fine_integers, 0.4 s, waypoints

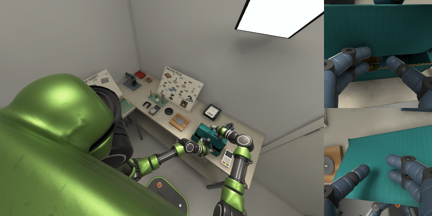R 616 -7 172, 37 32 -87, -1 -94 -34, 23, tips 0 -20 145, 12 19 147, -12 20 147. L 535 -13 116, 80 -15 -59, -18 -98 0, 21, tips 0 20 145, 12 -18 146, -12 -19 147. Base. Camera 90 47 928, 47 39 -79, 64 -77 0
61583,-663,17168,-27483,1012,-5284,2251,0,-1976,14537,1152,1926,14661,-1151,2043,14690,53519,-1329,11572,27164,-2504,13871,2101,0,1976,14541,1151,-1764,14616,-1152,-1905,14680,0,0,0

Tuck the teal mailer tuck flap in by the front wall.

60669,-624,15197,-27486,1017,-5268,2244,0,-1967,14555,1151,1985,14657,-1152,1908,14679,53338,-1348,11224,27165,-2507,13852,2306,0,1954,14568,1152,-2161,14716,-1152,-1962,14686,-3,10,4
